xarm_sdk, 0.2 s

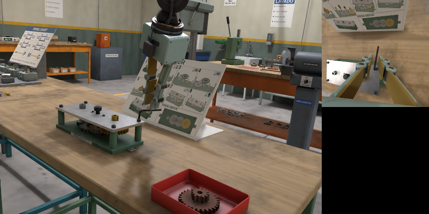R 713 -264 149, 18 32 -93, -10 -93 -34, 21. Base. Camera 36 -883 356, 74 63 -24, 66 -75 7
arm.set_servo_cartesian([713.1, -264.3, 148.7, -159.8, -7.8, -8.8])
arm.set_gripper_position(102)
base.move(0.0, 0.0, 0.0)

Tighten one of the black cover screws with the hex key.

arm.set_servo_cartesian([717.5, -258.8, 147.7, -173.9, -8.9, -8.7])
base.move(-0.2, 0.0, 0.0)
